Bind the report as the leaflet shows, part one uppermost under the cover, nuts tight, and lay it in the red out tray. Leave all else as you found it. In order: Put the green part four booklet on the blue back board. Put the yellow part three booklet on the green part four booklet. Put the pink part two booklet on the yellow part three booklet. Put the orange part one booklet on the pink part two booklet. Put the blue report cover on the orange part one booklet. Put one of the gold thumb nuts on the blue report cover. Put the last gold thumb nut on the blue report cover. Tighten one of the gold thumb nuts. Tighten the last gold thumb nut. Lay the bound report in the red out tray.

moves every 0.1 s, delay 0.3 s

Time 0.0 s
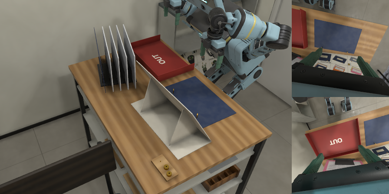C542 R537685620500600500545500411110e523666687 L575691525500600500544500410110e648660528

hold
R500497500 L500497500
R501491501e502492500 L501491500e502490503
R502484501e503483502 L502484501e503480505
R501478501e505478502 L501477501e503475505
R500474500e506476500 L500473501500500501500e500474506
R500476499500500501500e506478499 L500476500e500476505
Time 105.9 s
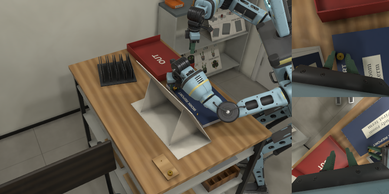C542 R564715585500600499503499400033e615663644 L541748547496593536600501507032e593725475

L505472489501499501500
L507472479503498503500
L512480466506497505500
R498501497500499500500 L516489456507496506500
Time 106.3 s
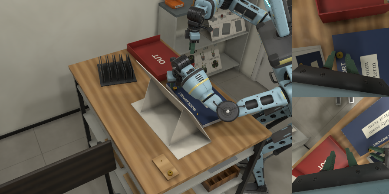C542 R564715586500600499503499400033e615663644 L541742545497593536600501508032e592723473

R495504490500498500500 L517493452508496506500
R490509481501497500500 L518493452508496506500e527515448
R483514472501496500500 L518493452508496507500
R480517464500496500500 L518493452508496507500
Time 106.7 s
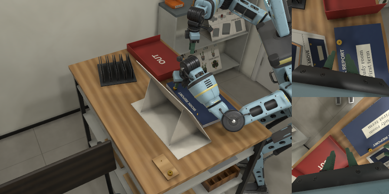C542 R564716584500600499504499400033e614664643 L547734529487589544599508514032e599729455

R478518461500495500500 L518493451508496506500
R478518461500494500500 L518493452508496506500
R478518461500495501500 L518493452508496507500
R478518461500495501500 L518492452507496507500
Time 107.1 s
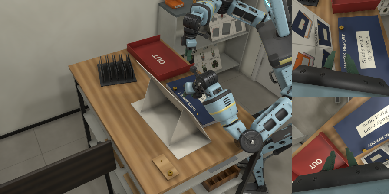C542 R557721573501600500509500400033e608666632 L554731511476582552597515520032e609733438

R477518461500494501500 L518492452507496506500
R480517465500495501500 L518492452508496506500e552506478
R485513473500497501500 L518492451508496507500e550513490
R490507484500498501500 L518492452508496507500e544518500
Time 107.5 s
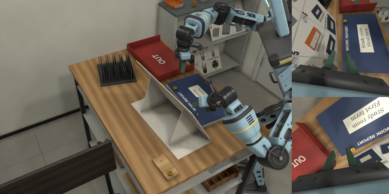C542 R548729556501600500518500402033e601673612 L562727489464572559593522529032e630735419

R495503494 L518493452508496506500e538521507
R499501499 L516494453508496505500
L512498455507496503500
L502506459505497499500
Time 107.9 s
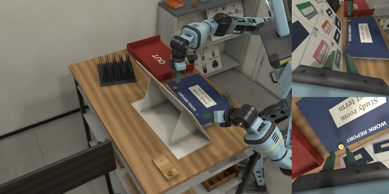C542 R541735544500600500523500403033e600679593 L571723465452559565588528539032e656742415

L486517466504499492500
L473527472502501486500
L468531475501502484500
L467530475500501483500
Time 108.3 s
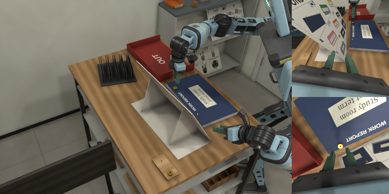C542 R541735544500600500523500403033e600679593 L575723448447551568585528546032e662745416

L466526476497501484500e462473492
L465518477494500486500
L466507479491498490500
L467499480487498492500
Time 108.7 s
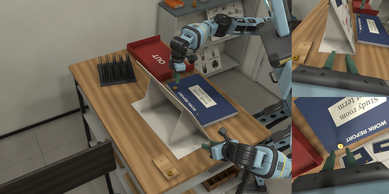C542 R541735544500600500523500403033e600679593 L561735436461560570590507544032e651735410

L468496481486498493500
L467494482485497493500e455478517
L467494483485498493500
L467494483486498493500
